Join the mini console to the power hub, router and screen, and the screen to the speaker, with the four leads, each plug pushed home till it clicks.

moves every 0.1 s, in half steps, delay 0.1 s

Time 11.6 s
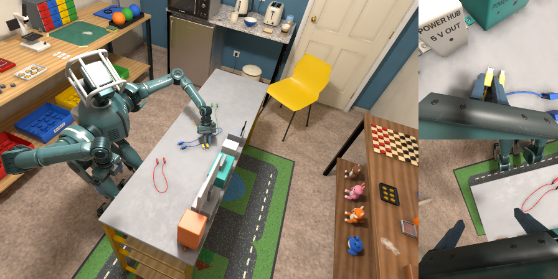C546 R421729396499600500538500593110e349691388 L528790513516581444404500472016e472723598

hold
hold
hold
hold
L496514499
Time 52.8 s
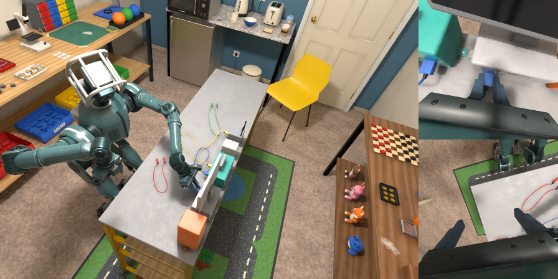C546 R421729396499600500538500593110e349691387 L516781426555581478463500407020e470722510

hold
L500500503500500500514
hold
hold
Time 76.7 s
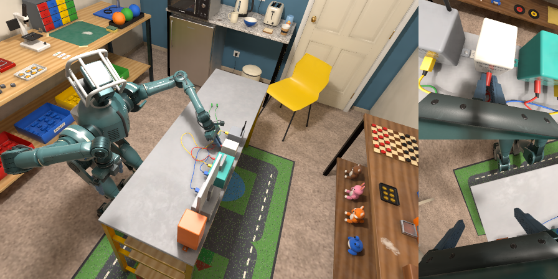C546 R421729396500600500538500593110e349691388 L547782509554581479463500407011e479717581

L518502493
L521502493
L521502493
hold
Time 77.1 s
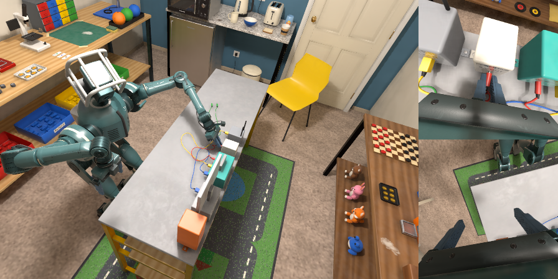C546 R421729396500600500538500593110e349691388 L548782509553582479463500407011e479717580

L513498496
L506496497e497492503
L504496499
hold
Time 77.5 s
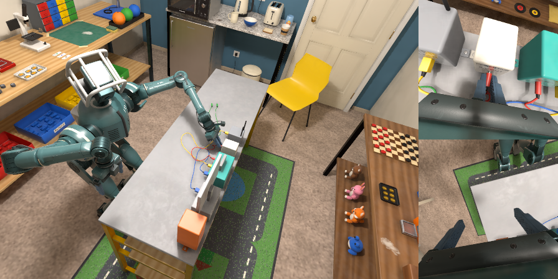C546 R421729396499600500538500593110e349691387 L548782509554582479463500407011e479716581

hold
L508496497
L511498494
L517500494497500492500
L521504493493500484500
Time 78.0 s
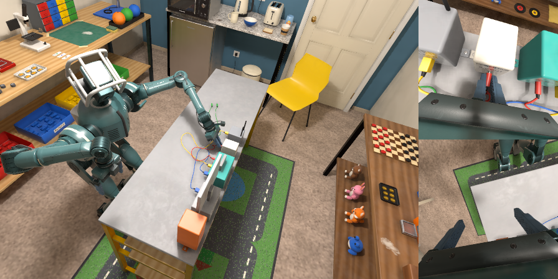C546 R421729396500600500538500593110e349691387 L548782509555581479463501407011e479717581

L521506493492500480500
L521506493493500482500
L520506494493500482500
L521506493493500482500
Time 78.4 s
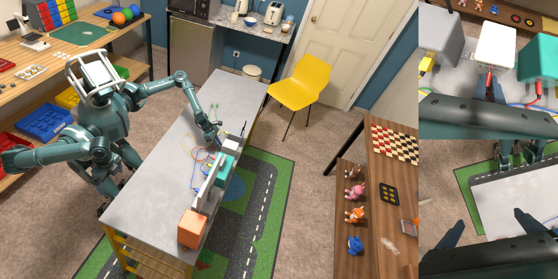C546 R421729396500600500538500593110e349691387 L548783509563574476464500407011e478718584

hold
L520504494
L513502496
L507498499
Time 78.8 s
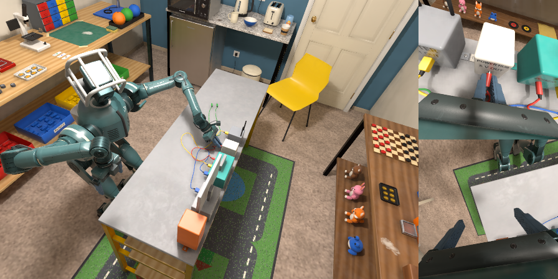C546 R421729396500600500538500593110e349691387 L548783509566571475464500407011e478719585

L504498499
hold
hold
L510498496
L514500494
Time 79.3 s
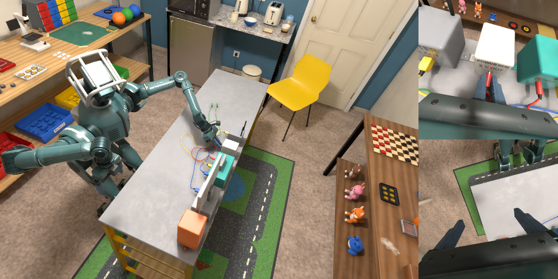C546 R421729396500600500538500593110e349691387 L548783509566571474463500407011e478720585

L520502494500500503500
L525502492501500507500
L525502492503500508500
L524500493504500507500e507506484
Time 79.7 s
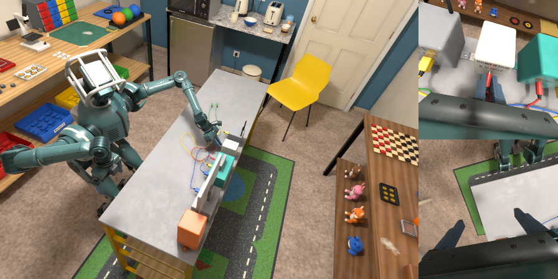C546 R421729396500600500538500593110e349691387 L548783508561576476463500407011e479718583

L524498493504500507500
L523496492503500508500
L521496493501500507500
L518494493500500506500
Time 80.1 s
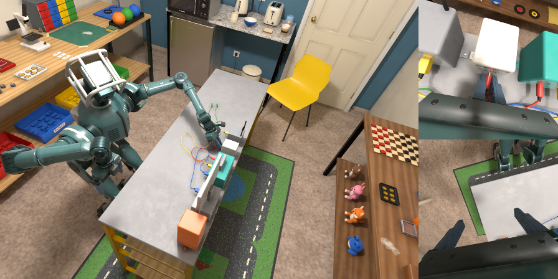C546 R421729396500600500538500593110e349691388 L549783508553582479463500407011e480719580

L518494493501500501500
L517494494
L508490497
L501488499
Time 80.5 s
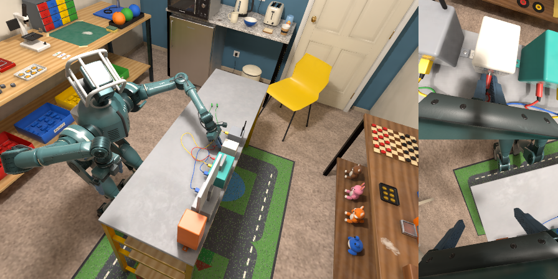C546 R421729396499600500538500593110e349691388 L549783508550584481464501407011e480719579

L500488500
hold
hold
L506488497
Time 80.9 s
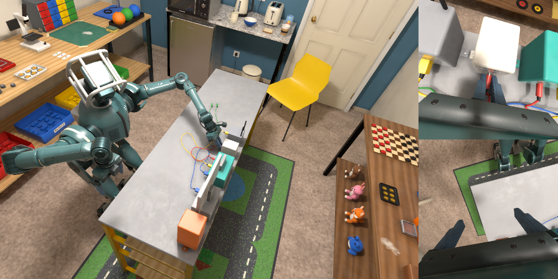C546 R421729396499600500538500593110e349691388 L549783508551584480463500407011e480719580

L511490494
L520494492494500489500
L527498490493500482500
L528500492492500477500
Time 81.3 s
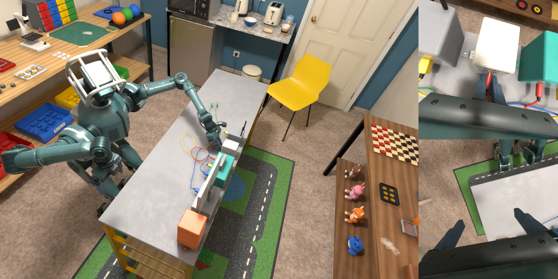C546 R421729396500600500538500593110e349691388 L549783508552583480464500407011e480719579

L525502492490500479500
L524502493493500484500
L520500494e501498496
L511498497
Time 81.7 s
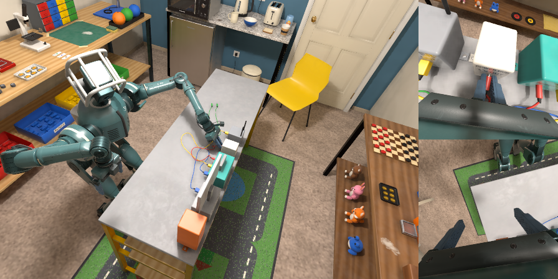C546 R421729396500600500538500593110e349691387 L549783508559577477463500407011e479719582

L501494501
L500494500
hold
hold
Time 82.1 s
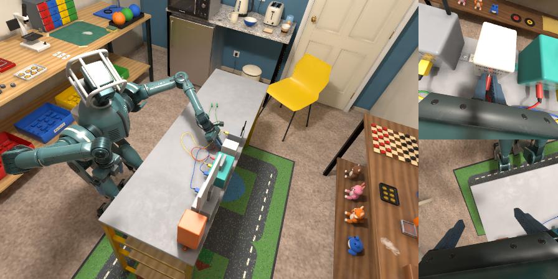C546 R421729396499600500538500593110e349691387 L549783508560576476463500407011e479719583

hold
L500494500500500497510
L500494500500500497507
hold
hold
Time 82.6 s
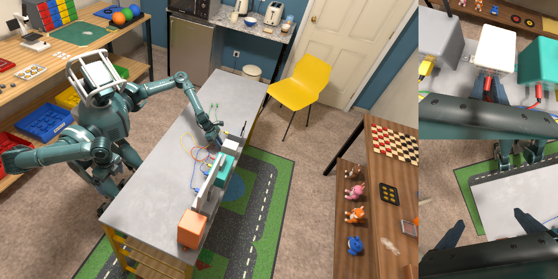C546 R421729396499600500538500593110e349691387 L550782508561576476463500407018e479719583

hold
hold
L496504501
L494506503499500499500
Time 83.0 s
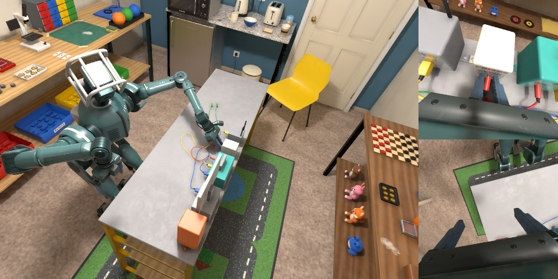C546 R421729396499600500538500593110e349691387 L549782508561575476463500407018e479719583

L493506504
L492508503499500499500
L493504501
hold
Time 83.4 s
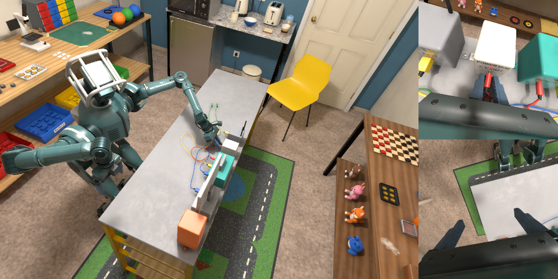C546 R421729396499600500538500593110e349691387 L548783508562574475463500407018e478720584

L499500501
hold
hold
L500500500500500500482
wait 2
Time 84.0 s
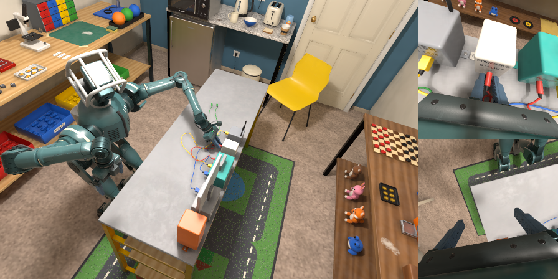C546 R421729396499600500538500593110e349691387 L547783509562574475463500407013e478720585

hold
L503500500501500501500
L503500500503500506500
L506500497503500508500
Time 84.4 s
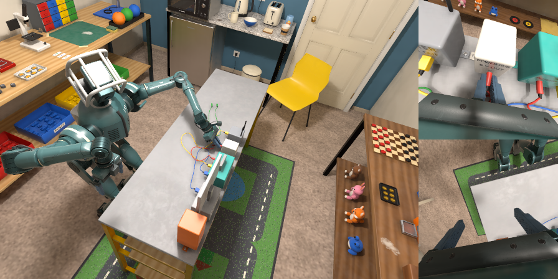C546 R421729396500600500538500593110e349691387 L547783509561575476463500407011e478719584

L510502496
L514504494
L518506493
L520506494
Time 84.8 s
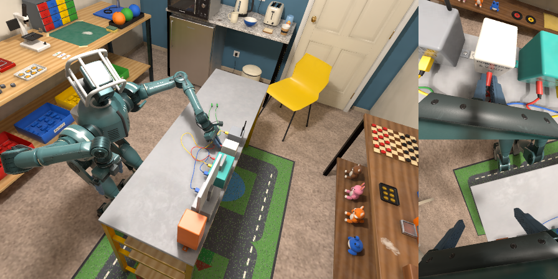C546 R421729396500600500538500593110e349691387 L548783508559577477463500407011e479719582

L513506496
L508506497
L501502499
L499500501
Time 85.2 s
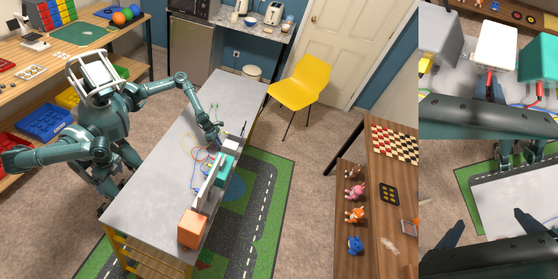C546 R421729396500600500538500593110e349691387 L549783508559577477463500407011e479719583

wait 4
L497500500
hold
L496500501
hold
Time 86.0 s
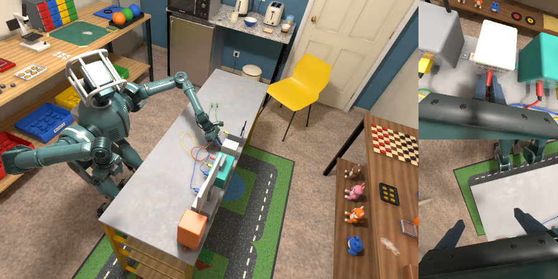C546 R421729396499600500538500593110e349691387 L549783508559577477463500407011e479719583

hold
L496500501500500500523
hold
hold
L501500501
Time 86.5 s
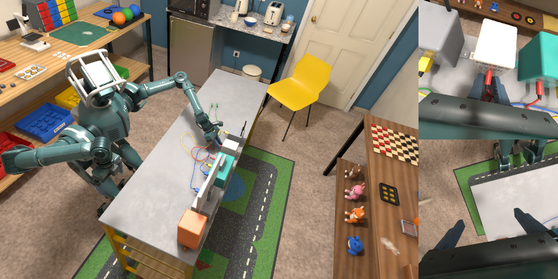C546 R421729396499600500538500593110e349691387 L548783508559577476463500407031e479719583

hold
hold
L496492501
L487478504
L477456517500496500500e483476523
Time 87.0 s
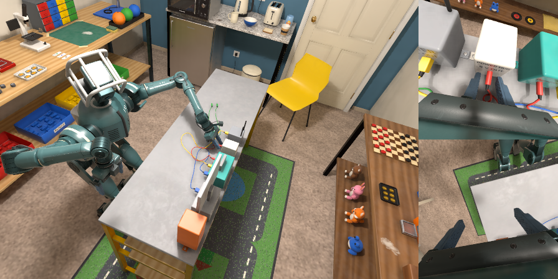C546 R421729396499600500538500593110e349691387 L547782509559577477463500407034e478719585

L465436535500488500500e473468535
L469440562501476501500e467474547
L489468588500458503500e475490540
L504496603500446503500e482500530
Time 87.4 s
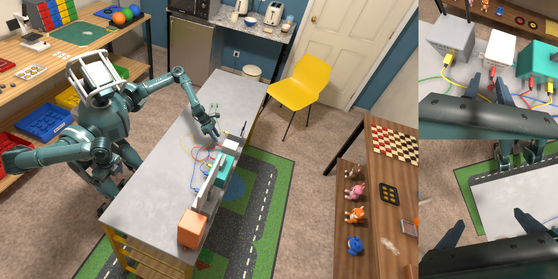C546 R421729396499600500538500593110e349691388 L542771516561577482472500404034e474714591

L508504607501442504500e484502524
L508502607501444504500e487506521
L508502607500442503500e489514523
L507504609500442503500e493520518
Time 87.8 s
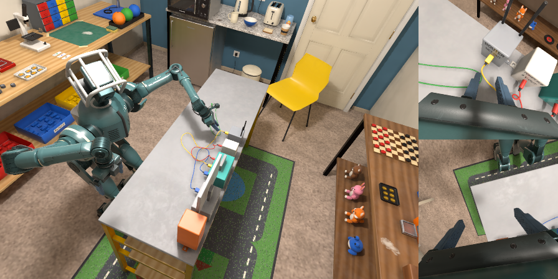C546 R421729396499600500538500593110e349691387 L544770542561579511517500402034e469716599

L506504607500444503500
L504502606500444503500
L504502603500444503500
L504502603500442503500
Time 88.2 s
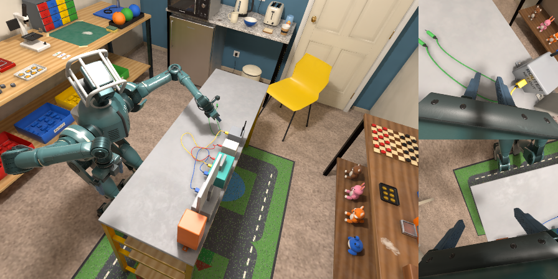C546 R421729396499600500538500593110e349691387 L545771565550580534557500418034e468719602

L501502603499442501500
L501502603499444501500
L503502602499444501500e506502494
L501502600499444501500e507496490
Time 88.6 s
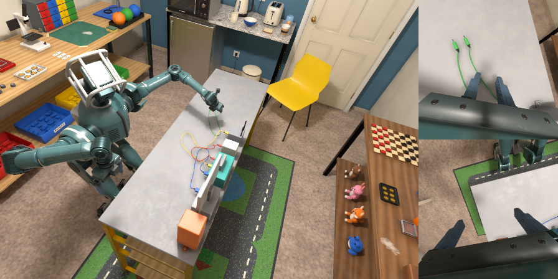C546 R421729396500600500538500593110e349691387 L545772587530581550586500448034e468720602

L500502599499444501500
L500510593499448501500
L501524586499454501500
L501532564499468499500
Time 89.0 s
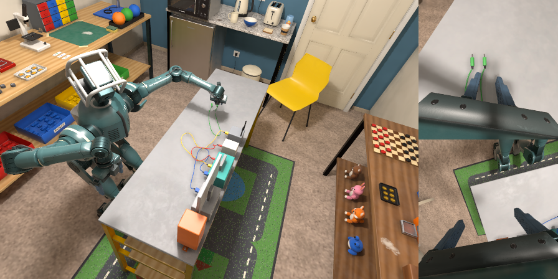C546 R421729396500600500538500593110e349691387 L546773608507582557599501486034e471722599

L501532535501484499500
L500522514
L501510504500500500500
hold
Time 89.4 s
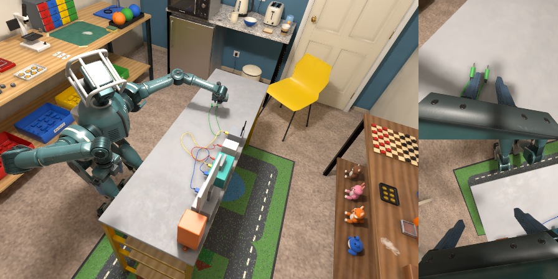C546 R421729396499600500538500593110e349691387 L546779615501582558600500498034e472724598

L500500500
hold
L500504503500500500493
L500510508500498500500
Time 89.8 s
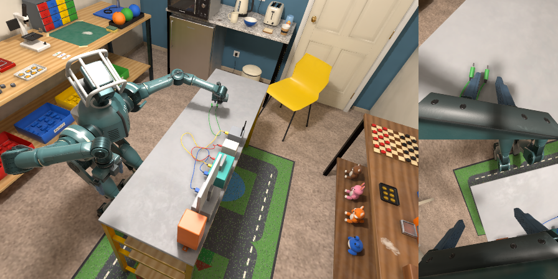C546 R421729396499600500538500593110e349691387 L546779615501582557600500498033e472724598

L497522514500496500500
L497536520500494500500
L497542520
L500540511
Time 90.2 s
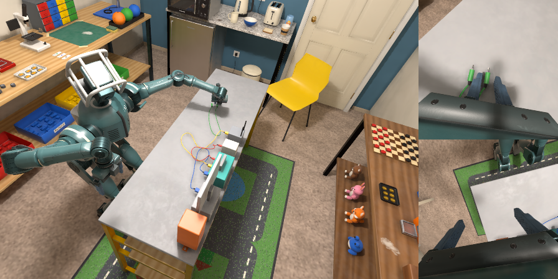C546 R421729396499600500538500593110e349691387 L546785619499582557600500501027e472726598

L499530504
L499520501
L499510501
L501508501
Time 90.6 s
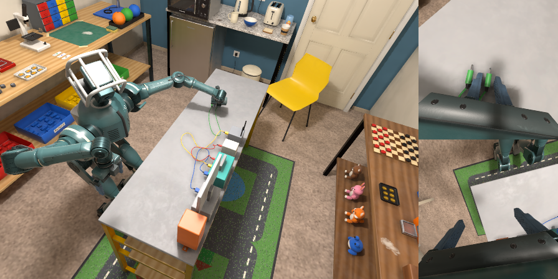C546 R421729396500600500538500593110e349691387 L545790620500582557600500501027e473729598

hold
hold
L501506501500500500473
L501504501
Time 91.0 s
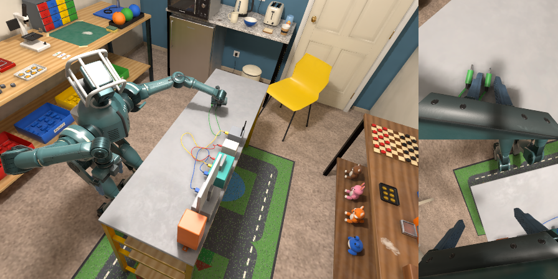C546 R421729396500600500538500593110e349691387 L545790620499582558600500501023e473729597

L501504501
hold
hold
L500500503
L500486503
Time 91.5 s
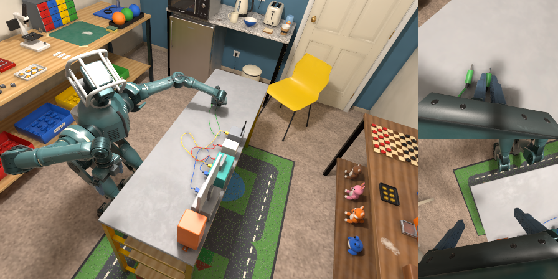C546 R421729396500600500538500593110e349691387 L545790620499582558600500501011e473729597

L499464499
L496430476500508500500
L492412452500518500500
L486436421500532500500
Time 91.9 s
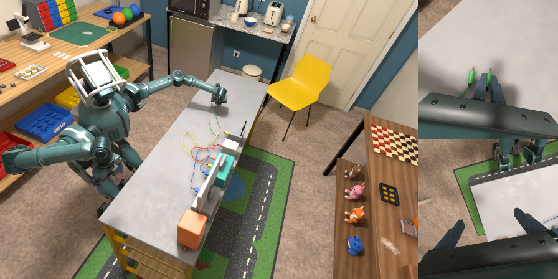C546 R421729396499600500538500593110e349691388 L545782618501582557600500498011e471726599

L483476398500540500500e480480520
L482496383501544501500e487484510
L480500378501546501500e496488501
L480502378500546500500e501492496
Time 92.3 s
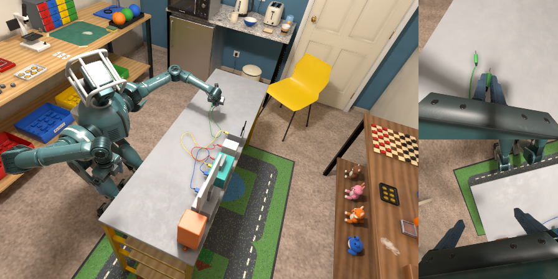C546 R421729396499600500538500593110e349691387 L541774594519581555594500467011e467720603

L480504378500546500500e506490489
L480502376500548500500e511486480
L479502377499546501500
L480502378499546501500
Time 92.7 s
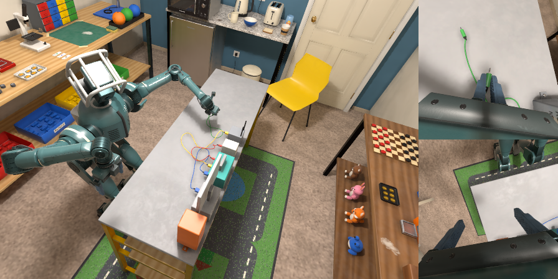C546 R421729396499600500538500593110e349691388 L537774572535581547580500440011e468718601

L479504377500546500500
L479502377500546500500
L477502378500546500500e523484455
L477502378500546500500e523484452
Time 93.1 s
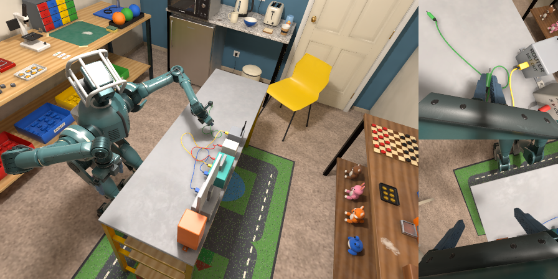C546 R421729396499600500538500593110e349691388 L532774545548581533555500417011e473716593

L476500377500546500500e523484446
L476500377497546500500e521488445
L477500376497546500500e520492443
L475502376500548500500e520496438
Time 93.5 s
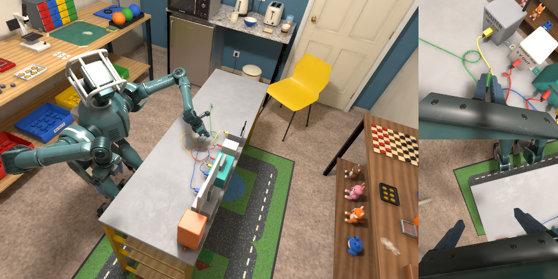C546 R421729396499600500538500593110e349691387 L527774515557581512520500402011e479712578

L475502376500548500500e517496435
L475500376499546499500e514498435
L475500381499544499500e513502436
L477500395499540499500e510506445
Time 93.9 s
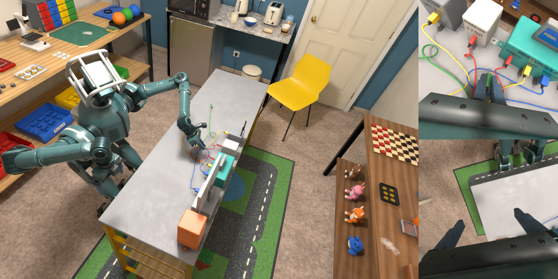C546 R421729396499600500538500593110e349691388 L521775488558581492485500401011e482712564

L482500417499532501500e506504455
L487500445499522501500
L493500467499512499500
L496500484499506499500
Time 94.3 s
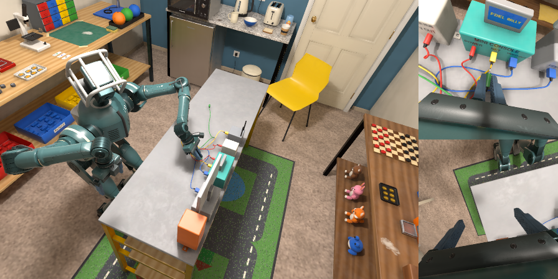C546 R421729396499600500538500593110e349691387 L517775472555581479465500406011e483713556

hold
hold
hold
B500499500
B501495500
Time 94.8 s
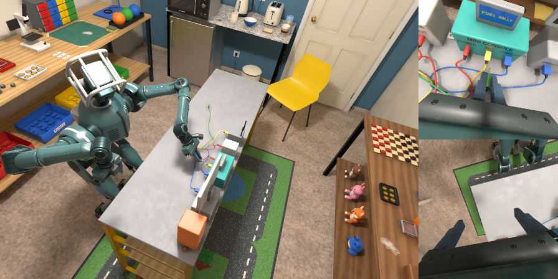C546 R421729396499600500538500593110e349691387 L517775471555581478463500407011e483713556

B501490500
B500485500
B500481500
B500477500
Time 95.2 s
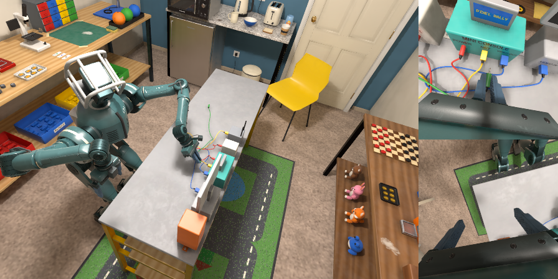C546 R420729391499600500538500593110e347691382 L515775467555581478463500407011e481713551

B501473500
B501470500
B501467500
B500465500
